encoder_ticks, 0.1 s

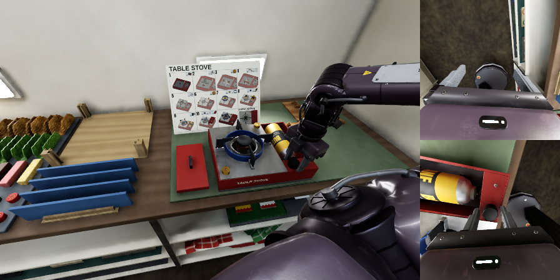R joints 34 131 -49 126 -64 22 26, 250 -493 96, 0 0 -100, -98 21 0, 46. L joints 8 130 -13 117 -68 34 -19, 354 447 163, 0 0 -100, 71 -71 0, 110. Torso joints 623. Base. Head -36 43. Camera 120 -49 540, 59 -43 -68, -59 -81 0
2434,3537,1489,3487,1325,2295,2344,46,2134,3529,1905,3375,1279,2432,1835,110,623,0,0,2048,1639,2537

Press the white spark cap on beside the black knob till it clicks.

2434,3539,1493,3487,1322,2299,2343,46,2134,3529,1905,3376,1279,2431,1835,110,623,0,0,2048,1640,2538
